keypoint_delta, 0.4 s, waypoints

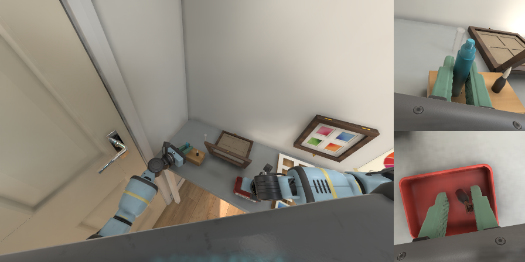R 243 608 236, 11 93 34, 94 2 -34, 30. L -42 563 443, 68 18 71, 72 -2 -69, 16. Base. Head -8 45. Camera 629, 0 71 71, 100 0 0

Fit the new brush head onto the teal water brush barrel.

R482441486491502494493502499 L500500500495500505506500495 B500500500
